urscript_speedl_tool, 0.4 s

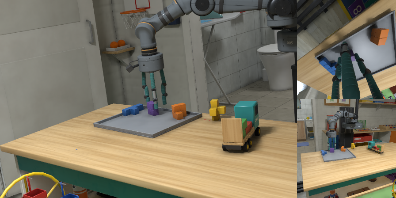R -29 485 1924, 1 100 0, 84 -1 -54, 58. Base. Camera 533, -3 23 97, 99 12 0

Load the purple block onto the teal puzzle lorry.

speedl(in_tool([0.001, 0.002, -0.007, 0.00, 0.00, 0.00]), a=5)
rq_move(160)
set_base([0.000, 0.000, 0.000])
